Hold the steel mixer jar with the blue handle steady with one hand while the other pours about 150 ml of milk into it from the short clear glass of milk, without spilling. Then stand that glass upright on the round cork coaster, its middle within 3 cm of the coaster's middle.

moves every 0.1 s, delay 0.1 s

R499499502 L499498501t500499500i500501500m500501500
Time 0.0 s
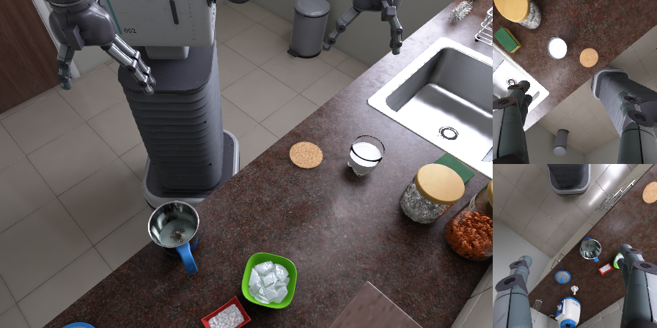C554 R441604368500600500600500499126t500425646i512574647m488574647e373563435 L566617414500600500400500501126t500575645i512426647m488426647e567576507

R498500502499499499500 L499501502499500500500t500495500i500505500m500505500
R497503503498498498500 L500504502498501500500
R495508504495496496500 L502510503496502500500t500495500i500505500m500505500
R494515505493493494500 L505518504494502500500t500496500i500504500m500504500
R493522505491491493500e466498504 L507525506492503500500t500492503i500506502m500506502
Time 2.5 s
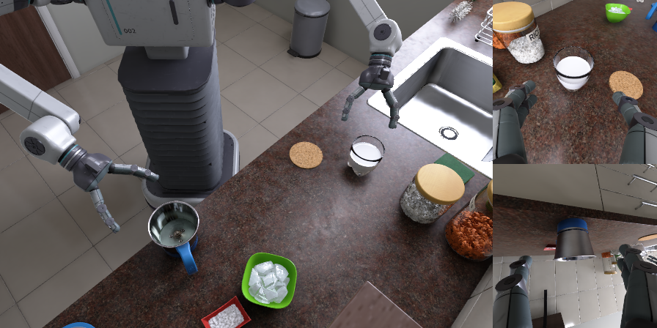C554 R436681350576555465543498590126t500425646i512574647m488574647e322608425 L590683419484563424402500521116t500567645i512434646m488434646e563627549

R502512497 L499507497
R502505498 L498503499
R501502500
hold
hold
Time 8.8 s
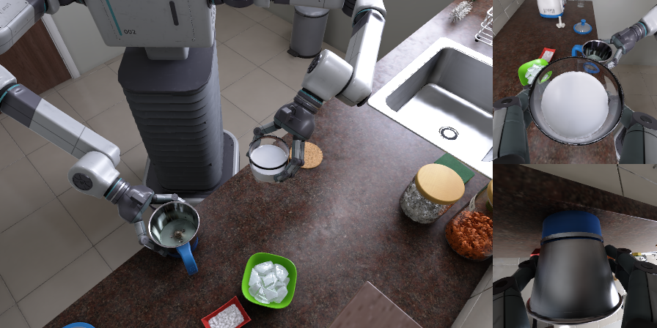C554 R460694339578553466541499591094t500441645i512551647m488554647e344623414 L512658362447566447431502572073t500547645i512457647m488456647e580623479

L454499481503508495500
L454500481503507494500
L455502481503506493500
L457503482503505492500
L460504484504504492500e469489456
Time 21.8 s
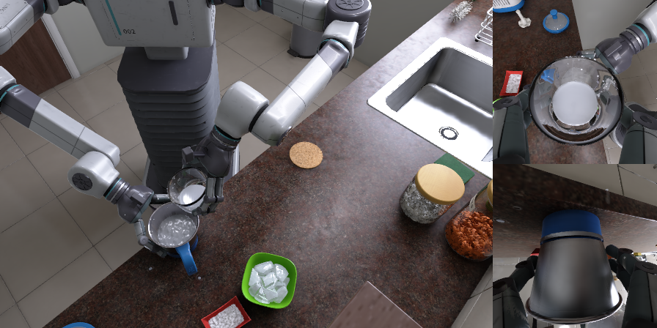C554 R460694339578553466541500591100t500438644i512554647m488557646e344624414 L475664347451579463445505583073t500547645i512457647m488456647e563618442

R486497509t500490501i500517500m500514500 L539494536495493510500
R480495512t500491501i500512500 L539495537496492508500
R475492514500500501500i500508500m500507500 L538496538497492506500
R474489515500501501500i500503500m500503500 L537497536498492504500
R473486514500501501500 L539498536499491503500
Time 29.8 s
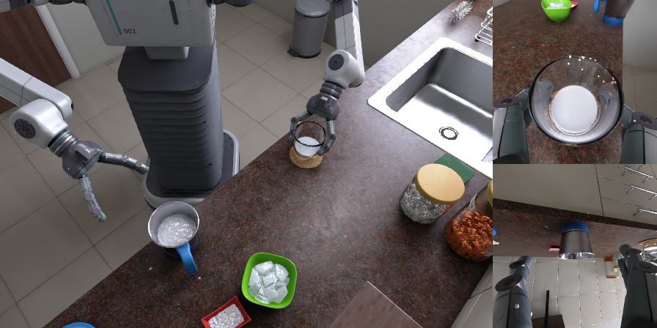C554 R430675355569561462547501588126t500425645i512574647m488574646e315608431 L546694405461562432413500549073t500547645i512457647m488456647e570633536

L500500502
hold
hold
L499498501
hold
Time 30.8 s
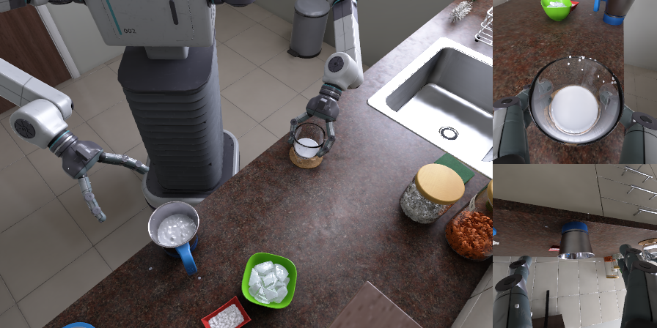C554 R430675355569561462547501588126t500425645i512574647m488574646e315608431 L546695405461561431413500549073t500547645i512457647m488456647e570634536

hold
hold
L499499501t500472497i500526496m500526496
Lt500488499i500511499m500511499
Lt500501500i500499500m500499500
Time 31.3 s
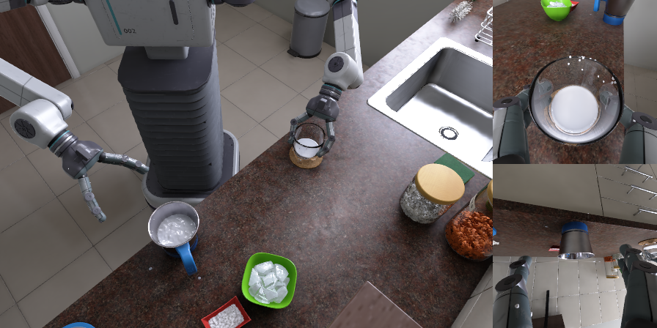C554 R430675355569561462547501588126t500425645i512574647m488574646e315608431 L546695405461561431413500549074t500547645i512457647m488456647e570634536

Lt500501500
Lt500501500i500499500m500499500
Lt500501500i500498500m500499500
Lt500503500i500495500m500496500
Lt500508501i500490500m500490500
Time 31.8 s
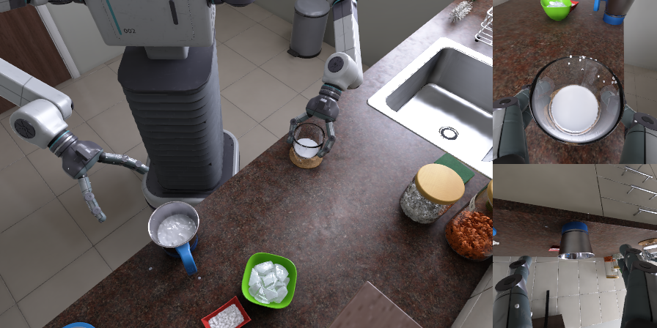C554 R430675355569561462547501588126t500425645i512574647m488574646e315608431 L546695405461561431413500549080t500551644i512454647m488454647e570634536

Lt500508501i500492500m500492500
Lt500504501
Lt500499501
Lt500498500
hold
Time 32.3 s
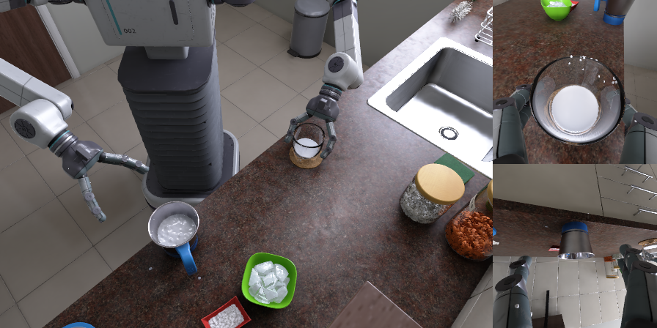C554 R430675355569561462547501588126t500425645i512574647m488574646e315608431 L546695405461561431413500549095t500558646i512446647m488445647e570634536

L500496502t500505500i500494500m500494500
L501492503t500511500i500488500m500488500
L501486506t500513500i500486500m500486500
L502480508
L503471509t500505500
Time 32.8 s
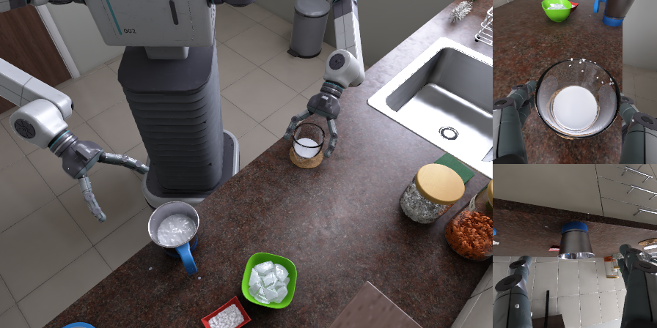C554 R430675355569561462547501588126t500425645i512574647m488574646e315608431 L547692406461561431413500549115t500566646i512435647m488434647e569633538

L504464509t500501500
L504458509
L504454509e494493509
L503456508e495495508
R499498501 L502460506e497495505
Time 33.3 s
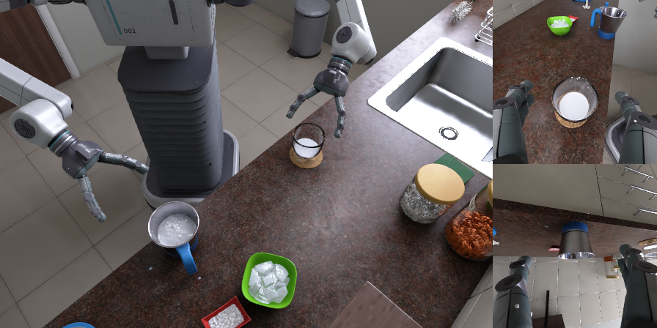C554 R430675355569561462547501588126t500425645i512574647m488574646e315608431 L549673411461562431413500549123t500571646i512430647m488430647e566628545

L501471504e499497501
L500481502
L499490502
hold
hold
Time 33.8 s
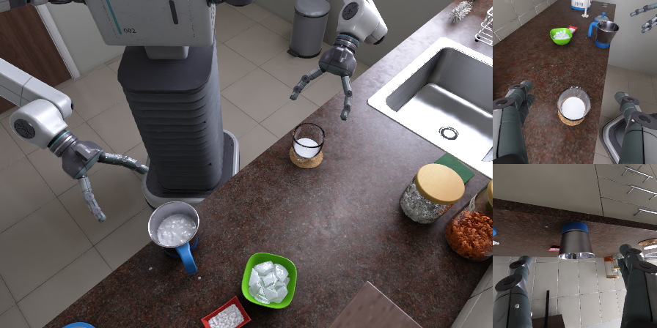C554 R430675354569561462547501588126t500425645i512574647m488574646e315607430 L550660412461562431413500549123t500571646i512430647m488430647e564626547

L499498501
hold
hold
hold
hold
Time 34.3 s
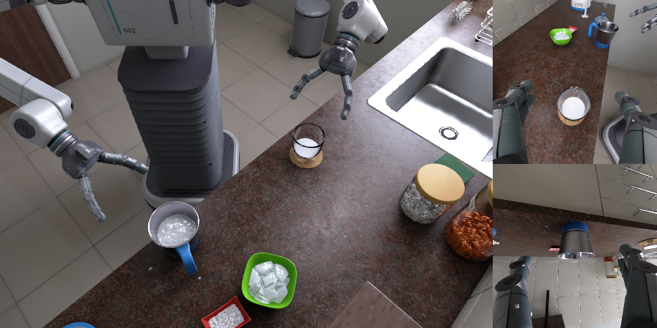C554 R430675355569561462547501588126t500425645i512574647m488574646e315607431 L550660412461561431413500549123t500571646i512430647m488430647e564627547

hold
hold
hold
hold
hold
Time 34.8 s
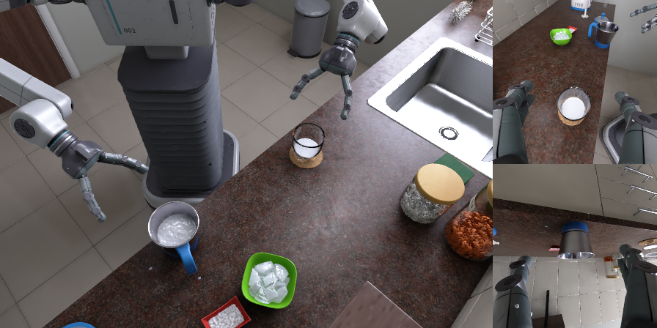C554 R430675355569561462547501588126t500425645i512574647m488574646e315607431 L550660412461561431413500549123t500571646i512430647m488430647e564627547

hold
hold
hold
hold
hold
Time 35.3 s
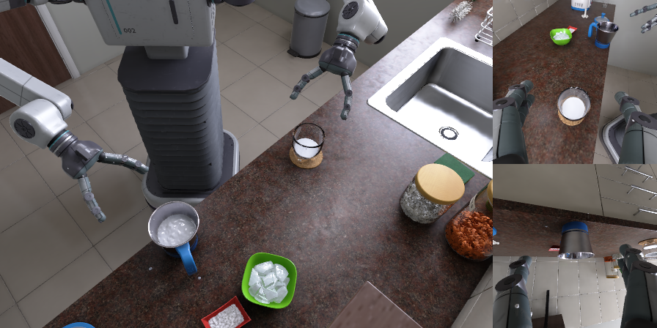C554 R430675355569561462547501588126t500425645i512574647m488574646e315607431 L550660412461561431413500549123t500571646i512430647m488430647e564627547

hold
hold
hold
hold
hold
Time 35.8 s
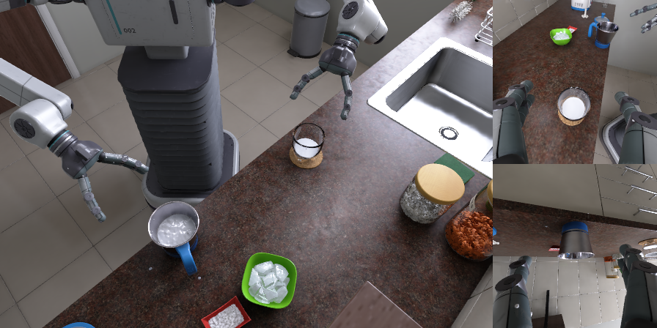C554 R430675355569561462547501588126t500425645i512574647m488574646e315607431 L550660412461561431413500549123t500571646i512430647m488430647e564627547

hold
hold
hold
hold
hold
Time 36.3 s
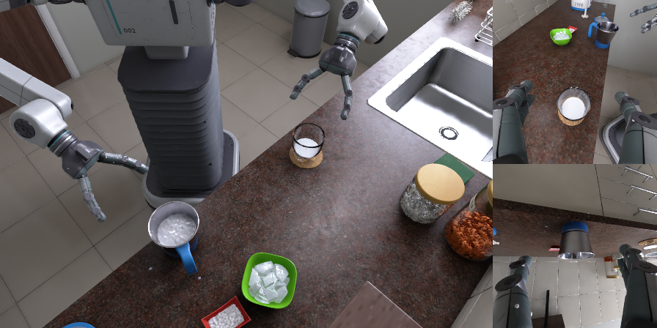C554 R430675355569561462547501588126t500425645i512574647m488574646e315607431 L550660412461561431413500549123t500571646i512430647m488430647e564627547

hold
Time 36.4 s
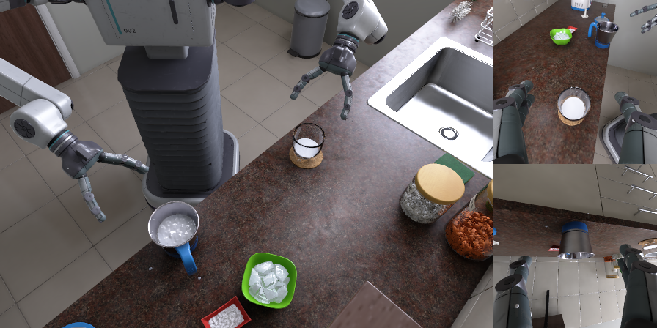C554 R430675355569561462547501588126t500425645i512574647m488574646e315607431 L550660412461561431413500549123t500571646i512430647m488430647e564627547

hold
hold
hold
hold
hold
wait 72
done
